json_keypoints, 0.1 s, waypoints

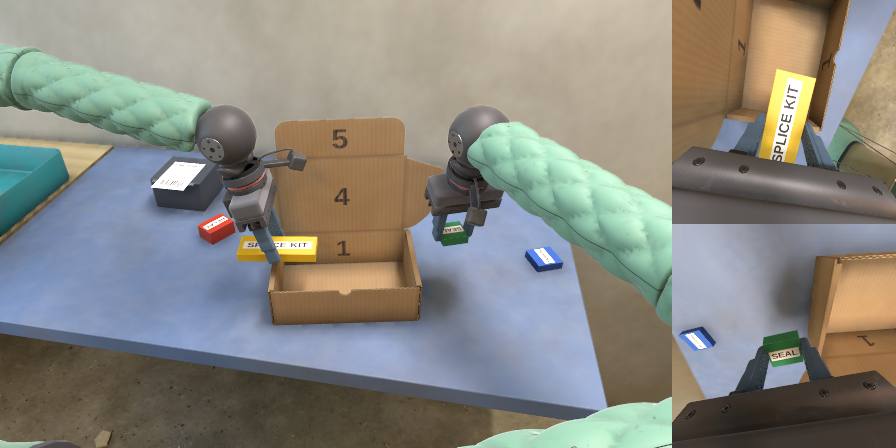R 733 -400 921, 23 13 -97, -50 87 0, 44. L 610 -124 921, 7 -24 -97, -96 -28 0, 49. Camera -33 -470 1466, 77 28 -57, 32 -95 -3
{"right": {"points": [705.6, -416.0, 1036.9, 748.6, -428.0, 921.1, 716.9, -372.5, 921.1]}, "left": {"points": [601.0, -94.9, 1037.3, 576.7, -133.7, 921.2, 642.8, -114.4, 921.3]}}

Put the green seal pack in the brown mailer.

{"right": {"points": [683.2, -314.2, 1033.4, 722.7, -331.0, 917.2, 700.9, -274.1, 917.6]}, "left": {"points": [627.1, -168.4, 999.3, 605.0, -207.2, 883.1, 668.2, -188.2, 883.5]}}
